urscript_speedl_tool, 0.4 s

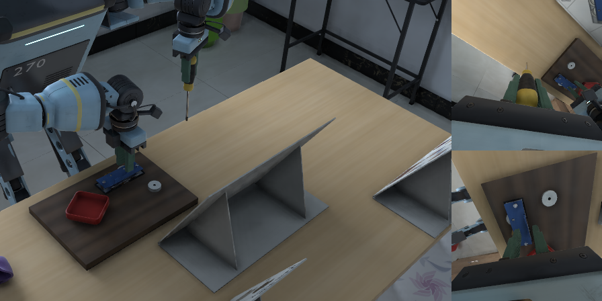R -170 1029 1196, -1 100 -1, 71 0 -71, 25. L -24 872 1383, 0 100 -1, -40 -1 -92, 29. Base. Camera 1895, 5 63 78, 100 -8 0

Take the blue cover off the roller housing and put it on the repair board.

speedl(in_tool([-0.003, -0.001, 0.064, 0.00, 0.00, 0.02]), a=5) # right
rq_move(198) # right
speedl(in_tool([0.000, 0.000, 0.000, 0.00, 0.00, 0.00]), a=5) # left
rq_move(255) # left
set_base([0.000, 0.000, 0.000])
